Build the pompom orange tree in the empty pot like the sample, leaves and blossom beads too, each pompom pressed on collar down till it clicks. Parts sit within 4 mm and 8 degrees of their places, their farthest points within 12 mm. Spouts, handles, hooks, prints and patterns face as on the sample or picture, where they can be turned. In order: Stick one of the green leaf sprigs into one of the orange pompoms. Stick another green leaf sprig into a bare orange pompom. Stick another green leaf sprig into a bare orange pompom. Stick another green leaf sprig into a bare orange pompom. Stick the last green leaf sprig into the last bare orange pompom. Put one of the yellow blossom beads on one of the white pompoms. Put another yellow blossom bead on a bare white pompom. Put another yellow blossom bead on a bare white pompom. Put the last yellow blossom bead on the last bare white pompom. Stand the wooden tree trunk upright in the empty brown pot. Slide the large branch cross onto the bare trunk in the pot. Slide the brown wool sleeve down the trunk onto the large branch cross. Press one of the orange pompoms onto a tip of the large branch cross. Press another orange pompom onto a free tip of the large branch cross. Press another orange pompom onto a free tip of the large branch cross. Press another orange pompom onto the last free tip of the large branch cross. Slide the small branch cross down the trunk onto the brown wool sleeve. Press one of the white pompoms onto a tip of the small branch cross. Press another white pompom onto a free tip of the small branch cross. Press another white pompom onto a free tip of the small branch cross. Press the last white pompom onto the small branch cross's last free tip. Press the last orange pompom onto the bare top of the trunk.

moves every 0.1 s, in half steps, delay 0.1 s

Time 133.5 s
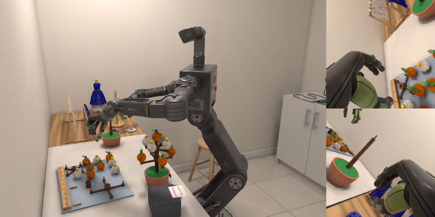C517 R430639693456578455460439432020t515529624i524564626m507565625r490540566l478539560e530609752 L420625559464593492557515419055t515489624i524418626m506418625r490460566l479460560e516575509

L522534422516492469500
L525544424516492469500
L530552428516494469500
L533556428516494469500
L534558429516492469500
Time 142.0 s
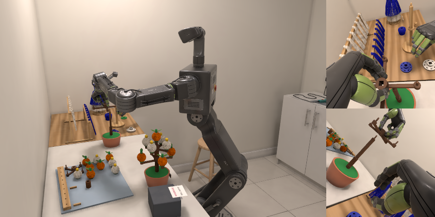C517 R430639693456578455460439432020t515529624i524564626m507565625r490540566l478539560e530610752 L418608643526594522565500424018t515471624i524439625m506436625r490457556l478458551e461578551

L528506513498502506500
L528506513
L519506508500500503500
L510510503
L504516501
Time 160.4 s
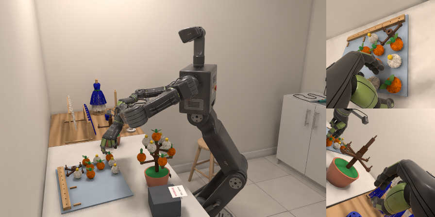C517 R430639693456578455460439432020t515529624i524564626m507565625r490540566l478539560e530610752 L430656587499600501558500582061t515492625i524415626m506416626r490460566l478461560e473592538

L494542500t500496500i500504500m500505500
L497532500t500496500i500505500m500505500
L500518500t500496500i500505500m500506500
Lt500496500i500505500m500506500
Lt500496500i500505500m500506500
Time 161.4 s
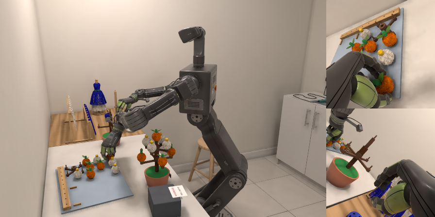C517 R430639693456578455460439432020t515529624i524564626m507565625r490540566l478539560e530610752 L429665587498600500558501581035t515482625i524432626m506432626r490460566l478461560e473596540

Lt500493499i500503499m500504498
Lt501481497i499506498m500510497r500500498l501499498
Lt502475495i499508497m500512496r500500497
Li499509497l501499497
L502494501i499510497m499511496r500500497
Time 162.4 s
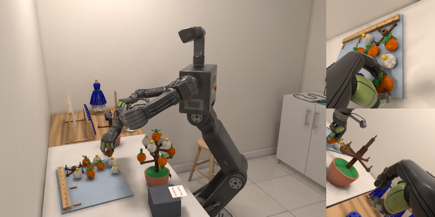C517 R430639693456578455460439432020t515529624i524564626m507565625r490540566l478539560e530610752 L428658588498600501562501578028t515478624i524435625m507435625r490460560l479460555e473594539

L481460547500534500500t502477494i498510497m499512495r500499497l500499498
L477462554499536502500t502476494l500499498
L476460556499536502500t501475493i499512496r500499498l500499498
L477460554500536500500
L477462554500536500500t501473492m500513494r500498499
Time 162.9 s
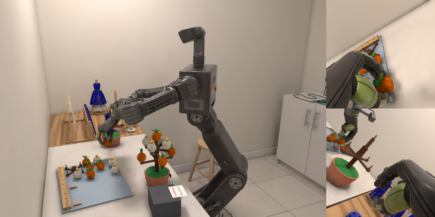C517 R430639693456578455460439432020t515529624i524564626m507565625r490540566l478539560e530610752 L423648601498600500584501555030t516479624i524434625m506434626r490459556l478459551e469590542

L477462554502536501500
L477462554502536501500t501472492m500515494
L477460554500536500500t501471492i498513496
L479460553499534502500t501471491e482478524
L479462553500534503500t501470491m499516493
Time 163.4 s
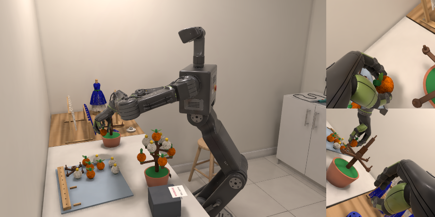C517 R430639693456578455460439432020t515529624i524564626m507565625r490540566l478539560e530610752 L416638616499600500597501524031t516480625i524434625m507433626r490457556l478458551e465587547

L477462554502536501500
L477464554500536500500
L477468554500536500500
L476478556502536501500
L476488556502534501500
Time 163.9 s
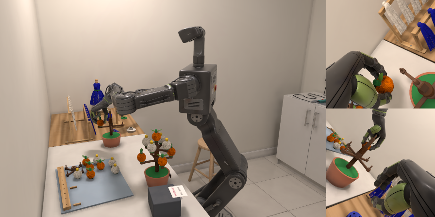C517 R430639693456578455460439432020t515529624i524564626m507565625r490540566l478539560e530610752 L409629631498600500600502490031t515480625i524434625m507433626r490457556l478458551e460582554

L480494551500530500500
L486496538500522500500
L493496520502512501500
hold
hold
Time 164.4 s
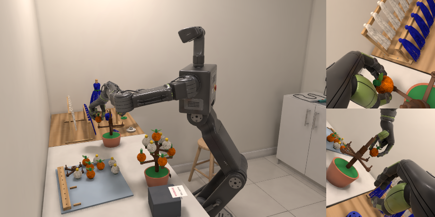C517 R430639693456578455460439432020t515529624i524564626m507565625r490540566l478539560e530610752 L405628641498600501595502470031t515480625i524434625m507433626r490457556l478458551e458582561

hold
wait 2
L501500498
L503500497
hold
hold
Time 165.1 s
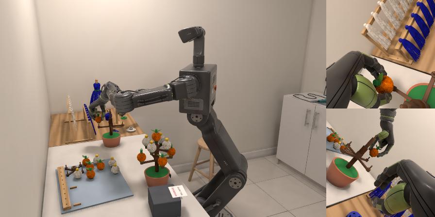C517 R430639693456578455460439432020t515529624i524564626m507565625r490540566l478539560e530610752 L405629640498600501596502471031t515480625i524434625m507433626r490457556l478458551e458582561

L501498498
hold
L501500498499502502500
L502502501496508505500
L502506501496510505500
L500510500
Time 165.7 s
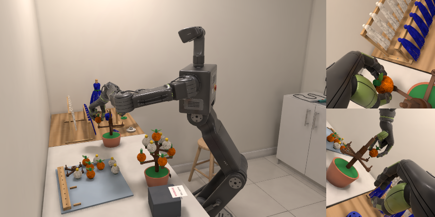C517 R430639693456578455460439432020t515529624i524564626m507565625r490540566l478539560e530610752 L405629641496600500594503467031t515480625i524434625m507433626r490457556l478458551e458582561

L501514498
L501516498t503470491
L500518500498500499500e499504504
L499520502500500497500e497504510
L499518502500500497500e498504509
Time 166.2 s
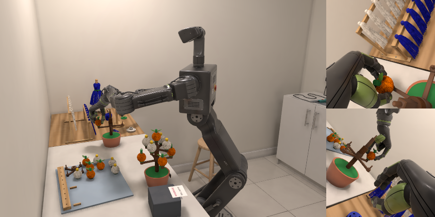C517 R430639693456578455460439432020t515529624i524564626m507565625r490540566l478539560e530610752 L404635641497600499594503466031t516480625i525434625m507433626r490457556l478458551e458584561

L501520498
L503518500
L506516500
L507506501
L508494499
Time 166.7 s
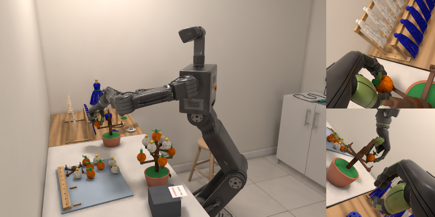C517 R430639693456578455460439432020t515529624i524564626m507565625r490540566l478539560e530610752 L403636640497600499594502466031t516479624i525433625m507432626r490457556l478458551e458584562

L507490501500502500500
L507492501
L506494500
hold
Li497514496m499518493
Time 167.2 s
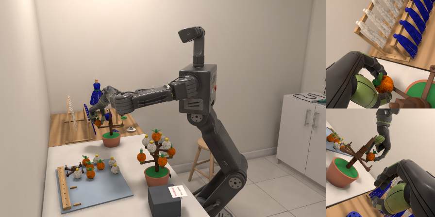C517 R430639693456578455460439432020t515529624i524564626m507565625r490540566l478539560e530610752 L404635641497600499594502465031t516479624i525433625m507432626r490457556l478458551e458584561

hold
Lt501485497i499507498m500509497
Lt500499500i501500500m501500500
Lt500502500i501498500m500498500
L501496498t500504500i500496500m500496500
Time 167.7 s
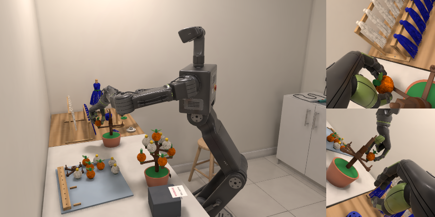C517 R430639693456578455460439432020t515529624i524564626m507565625r490540566l478539560e530610752 L404635641497600499594502465034t516481625i525432626m507431626r490457556l478458551e458584561

L501486496t500509499i500488499m499489499r500501502l500501501
L502470488t499518500i499479500m500479499r500503503l501503503
L504480467500504500500t499512500i499483500m500483499r500502506l500501504
L508514436500508500500t499506500i499491500m500491500r500501504l500501503
L509540413500508500500r500500503l500500502
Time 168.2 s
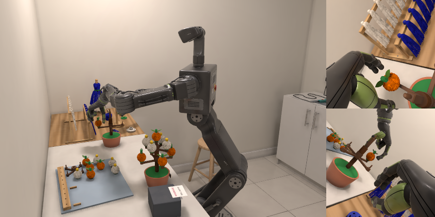C517 R430639693456578455460438432020t515529624i524564626m507565625r490540566l478539560e530610752 L404632636497600499593502463070t515496625i524412626m507411625r490460560l478460554e459582558

L508542404501508498500t500499500r500500502l500500503e540506429
L507532403501510498500r500500502e544494427
L508522401501510498500r500500502l500499503
L509516400500508500500r500500502l501500502
L510512398500508500500r500500503l501501502
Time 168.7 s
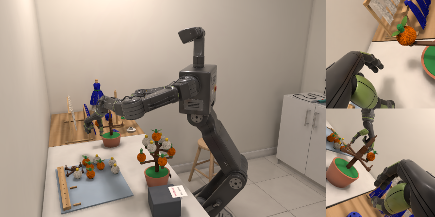C517 R430639693456578455460439432020t515529624i524564626m507565625r490540566l478539560e530610753 L406641610498600500590502456069t515495625i524411625m506411626r490460564l478460558e470583538

L510516398500508497500l501501501
L508514399501508498500
L508514399501510498500
L509514400501510498500
L509514400498508499500
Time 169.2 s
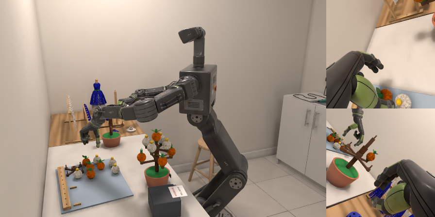C517 R430639693456578455460439432020t515529624i524564626m507565625r490540566l478539560e530610752 L408646583500600501586501449069t515495625i524411625m506411626r490460566l479461560e485581524

L509512400498508499500
L509512413501508498500
L507508430500508500500
L505504454500506500500
L504500480
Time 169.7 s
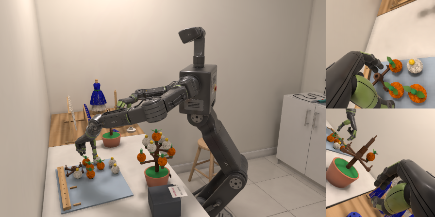C517 R430639693456578455460439432020t515529624i524564626m507565625r490540566l478539560e530610752 L410649560500600502582501443069t515495625i524411625m506411626r490460566l479461560e494579517

hold
hold
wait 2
L502496504
L503496505
hold
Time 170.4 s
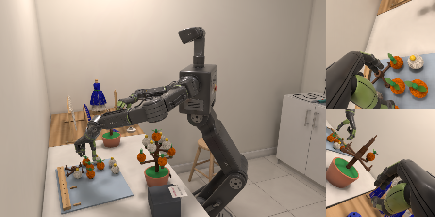C517 R430639693456578455460439432020t515529624i524564626m507565625r490540566l478539560e530610752 L410650558501600502582501443069t515495625i524411625m506411626r490460566l479461560e495578517

hold
hold
L502522504t500496500i500505500m500505500
L502546507
L503554508t500496500i500505500m500505500e482512511
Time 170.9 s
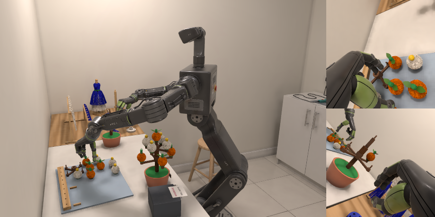C517 R430639693456578455460439432020t515529624i524564626m507565625r490540566l478539560e530610752 L410653559501600502582500443065t515494625i524414625m506413626r490460566l479461560e494579517

L505550507t500496500i500505500m500505500e482510511
L503540505t500496500i500505500m500505500
L505532507t500496500i500505500m500505500
L505518504t500496500i500505500m500506500
Lt500496500i500505500m500506500
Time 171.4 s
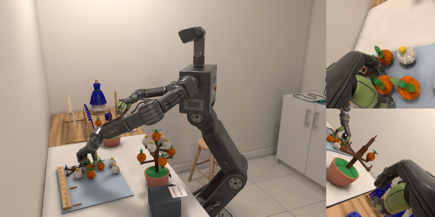C517 R430639693456578455460439432020t515529624i524564626m507565625r490540566l478539560e530610752 L410665561501600502582500443050t515487625i524422625m506422626r490460566l479461560e491582520

Lt500496500i500505500m500506500
Lt500496500i500505500m500506500
Lt500496500i500505500m500506500
L502496501t500495500i500505500m500506500
Lt500495500i500505500m500506500
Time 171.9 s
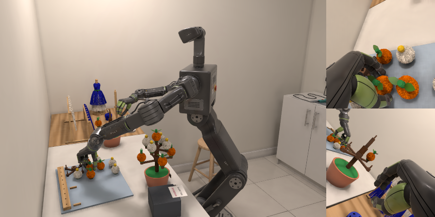C517 R430639693456578455460439432020t515529624i524564626m507565625r490540566l478539560e530610752 L410665561501600502582500443037t515482625i524430625m506431626r490460566l479461560e491582520

L500494500t499500500i500505500m500501499
Li500505500
L502496501t500497500i500501500m500503499
Lt501485498i499504499m500508498r500500499l500500499
Lt502475494i499508497m499512496r500500497l500500497
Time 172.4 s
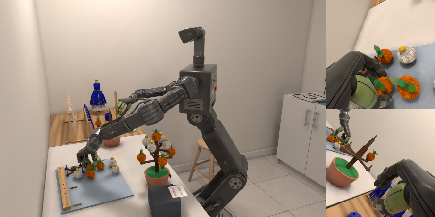C517 R430639693456578455460439432020t515529624i524564626m507565625r490540566l478539560e530610752 L410665560501600502582501443034t515483625i524434626m506432625r490460566l479461560e491582520

Lt502476494i499509497l501500497
Lt502477494i499510497m499513496r500500497
Li498511497r500500497l501499498
Lt501478494m500513495l500500498
L502488501t501478494r500500497l500500498
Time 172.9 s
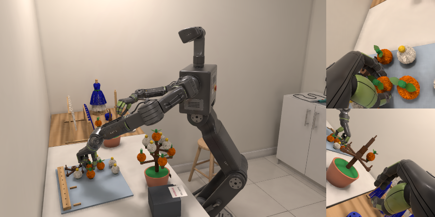C517 R430639693456578455460439432020t515529624i524564626m507565625r490540566l478539560e530610752 L410665560501600502582501443027t516478624i523436625m506435625r491460562l479460556e491582520

L502470501t501477494i499510497r500500497l500500498
L502450504l500499498
L503436505t501475493r499499497l500499498
L508434528500498500500l500499498
L516442561t502474493i499511497m500513495
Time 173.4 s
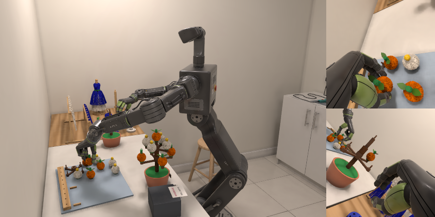C517 R430639693456578455460439432020t515529624i524564626m507565625r490540566l478539560e530610752 L410654561500600502582501443029t515479624i523435625m506434625r490459558l479460553e493580518

L521450586501498498500t502473492i498512496r500499499l500499499
L523454593t502471492i498513496m499515494l500499499
L524456595t502470491m499516493r500499499
L524458595501498498500r500499499
L524456595r500498499
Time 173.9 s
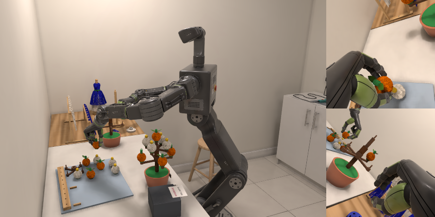C517 R430639693456578455460439432020t515529624i524564626m507565625r490540566l478539560e530610752 L416642584501600502583500444031t516480625i524435625m506433626r490458556l478458551e491578519

L524458595e461500527
L524458595e456498533
L524458595501498498500e451496539
L525464597
L528474600
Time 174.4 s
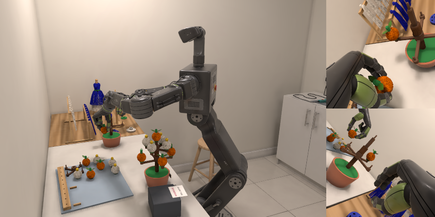C517 R430639693456578455460439432020t515529624i524564626m507565625r490540566l478539560e530610752 L422631609502600503584500445031t516480625i524435625m506433626r490457556l478458551e480578527

L526484590
L521492573501498498500
L514496549
hold
L503498503
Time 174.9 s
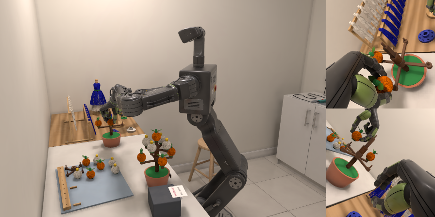C517 R430639693456578455460439432020t515529624i524564626m507565625r490540566l478539560e530610752 L426629628503600503584499446031t516480625i524435625m506433626r490457556l478458551e469580539

hold
hold
hold
hold
L501500498
hold
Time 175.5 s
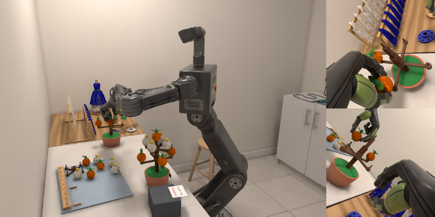C517 R430639693456578455460439432020t515529624i524564626m507565625r490540566l478539560e530610752 L426629628503600503584499446031t516480625i524435625m506433626r490457556l478458551e469580540

hold
L503498500
hold
L503500500
L504504501502500501500
L506508502503502503500
L506512502t501470491m499518492
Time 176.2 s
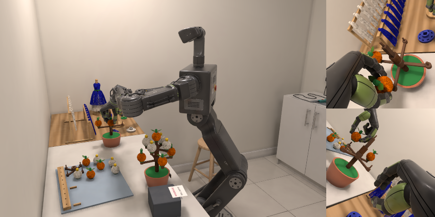C517 R430639693456578455460439432020t515529624i524564626m507565625r490540566l478539560e530610752 L427630628502600504584500446031t516480625i524435625m506433626r490457556l478458551e469580540

L503512503502500501500
L503514503
L503516503499500502500
L503516503496500502500
L503516503496500502500
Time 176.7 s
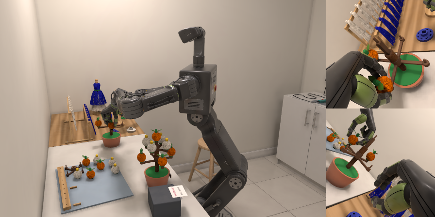C517 R430639693456578455460439432020t515529624i524564626m507565625r490540566l478539560e530610752 L427634629501600504584501445031t516480625i524435625m506433626r490457556l478458551e469583540

L503516503
L503520503
L503518503
L503512503i499510497m499515494
L502502501
